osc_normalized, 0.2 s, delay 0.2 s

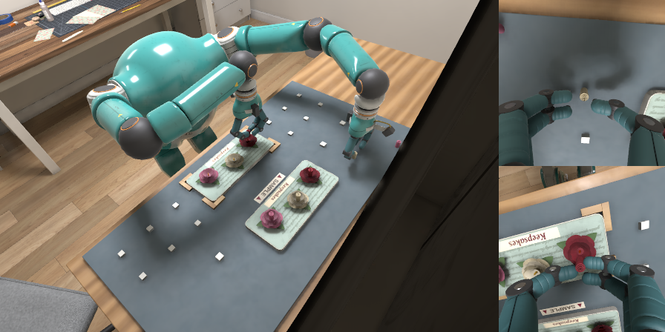R 412 46 69, 0 1 -100, 4 100 1, 5, tips 0 -14 130, 12 10 131, -12 7 130. L 655 241 34, 0 1 -100, 17 -99 -1, 24, tips 0 21 130, 12 -20 131, -12 -20 131. Base. Camera 947 -353 715, -52 37 -77, 65 76 -7

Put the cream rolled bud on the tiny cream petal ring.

[-0.011, 0.000, -0.023, 0.000, 0.000, 0.000, 0.96, 0.000, 0.000, 0.000, 0.000, 0.000, 0.000, 0.000, 0.000, 0.000, -0.001, 0.002, -0.011, 0.000, 0.000, 0.000, 0.81, 0.000, -0.010, 0.000, 0.000, 0.016, 0.000, 0.000, 0.015, 0.000, 0.000, 0.000, 0.000]
